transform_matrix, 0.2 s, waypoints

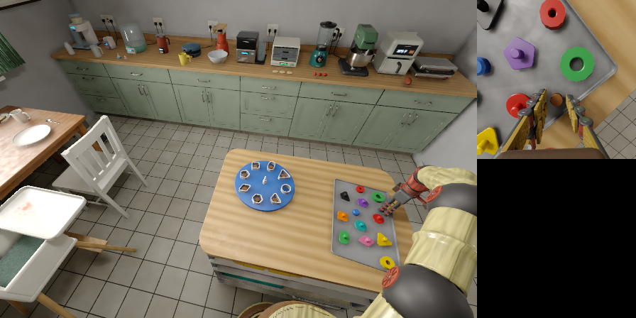R 722 -323 29, 1 0 -100, 77 -63 0, 33. Base. Camera 56 213 916, 62 22 -75, 33 -94 0
matrix: 0.634 0.773 0.008 0.722 0.773 -0.634 0.004 -0.323 0.008 0.004 -1.000 0.029; gripper: 0.033
base: 0.000 0.000 0.000

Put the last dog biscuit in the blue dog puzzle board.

matrix: 0.634 0.773 0.009 0.721 0.773 -0.634 0.003 -0.323 0.008 0.005 -1.000 0.029; gripper: 0.021
